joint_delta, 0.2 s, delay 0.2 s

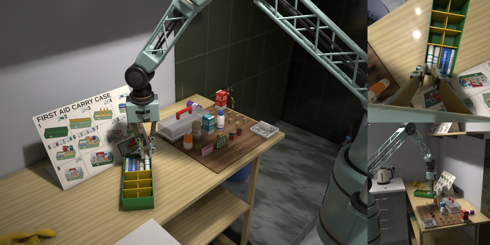R joints -32 47 98 0 35 68, 720 434 87, 0 0 -100, 59 81 0, 18. Torso joints 165. Camera -123 1015 847, 62 -58 -52, -69 -73 0

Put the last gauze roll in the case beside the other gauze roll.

R500500501501499499510
